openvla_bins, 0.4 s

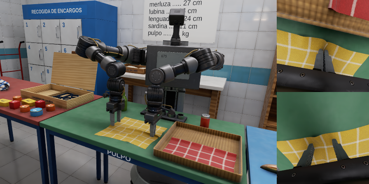R -124 162 1056, -4 96 27, 46 -22 86, 50. L 71 209 962, -4 96 27, -47 22 -86, 2. Base. Camera 466, 4 -96 -26

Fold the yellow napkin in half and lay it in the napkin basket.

128 137 132 128 128 128 116 128 128 128 128 128 128 0 128 128 128
